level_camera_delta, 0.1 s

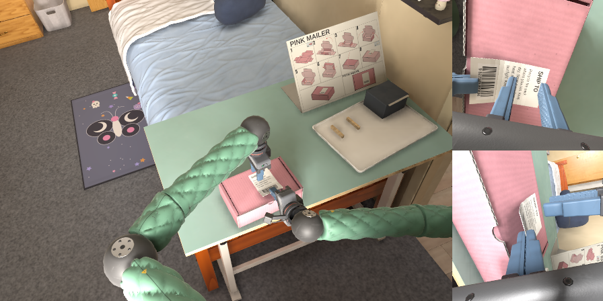R 51 1034 708, -38 38 84, -16 -92 35, 0. L 0 1012 773, -1 100 2, -41 -2 91, 31. Base. Camera 1129, -8 75 65, 99 10 0

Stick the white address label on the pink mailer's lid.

R501504499501500500500 L515515504501500501500
